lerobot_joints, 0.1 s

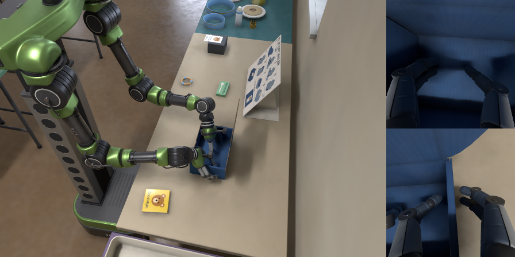R joints -5 2 99 40 -62 76, 619 -127 45, 65 -3 -76, -5 -100 0, 33, tips 0 -25 145, 12 26 146, -12 25 146. L joints -15 15 85 32 -77 92, 615 35 23, 35 5 -94, -7 -99 -8, 52, tips 0 36 146, 12 -33 146, -12 -33 146. Torso joints 582. Base. Camera 672 -910 1243, -12 64 -75, 99 17 -1
{"right_j1.pos": -4.6, "right_j2.pos": 1.6, "right_j3.pos": 98.8, "right_j4.pos": 40.3, "right_j5.pos": -62.3, "right_j6.pos": 75.5, "right_grip.pos": 26, "right_thumb_x.pos": 0.0, "right_thumb_y.pos": -24.7, "right_thumb_z.pos": 144.7, "right_index_x.pos": 11.5, "right_index_y.pos": 25.5, "right_index_z.pos": 146.2, "right_middle_x.pos": -11.5, "right_middle_y.pos": 24.6, "right_middle_z.pos": 146.1, "left_j1.pos": -15.2, "left_j2.pos": 15.4, "left_j3.pos": 85.1, "left_j4.pos": 32.4, "left_j5.pos": -77.3, "left_j6.pos": 92.4, "left_grip.pos": 41, "left_thumb_x.pos": 0.0, "left_thumb_y.pos": 36.3, "left_thumb_z.pos": 145.5, "left_index_x.pos": 11.5, "left_index_y.pos": -32.5, "left_index_z.pos": 146.3, "left_middle_x.pos": -11.5, "left_middle_y.pos": -33.0, "left_middle_z.pos": 146.4, "t1.pos": 581.8, "forward.pos": 0.0, "left.pos": 0.0, "turn_left.pos": 0.0}

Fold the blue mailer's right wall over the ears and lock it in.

{"right_j1.pos": -4.9, "right_j2.pos": 1.2, "right_j3.pos": 104.9, "right_j4.pos": 38.0, "right_j5.pos": -66.7, "right_j6.pos": 80.3, "right_grip.pos": 31, "right_thumb_x.pos": 0.0, "right_thumb_y.pos": -28.3, "right_thumb_z.pos": 145.2, "right_index_x.pos": 11.5, "right_index_y.pos": 28.4, "right_index_z.pos": 146.1, "right_middle_x.pos": -11.5, "right_middle_y.pos": 27.3, "right_middle_z.pos": 146.2, "left_j1.pos": -15.6, "left_j2.pos": 15.6, "left_j3.pos": 83.6, "left_j4.pos": 30.7, "left_j5.pos": -76.6, "left_j6.pos": 92.4, "left_grip.pos": 29, "left_thumb_x.pos": 0.0, "left_thumb_y.pos": 31.9, "left_thumb_z.pos": 146.3, "left_index_x.pos": 11.5, "left_index_y.pos": -32.8, "left_index_z.pos": 146.3, "left_middle_x.pos": -11.5, "left_middle_y.pos": -32.6, "left_middle_z.pos": 146.4, "t1.pos": 581.3, "forward.pos": -0.1, "left.pos": 0.0, "turn_left.pos": 0.0}
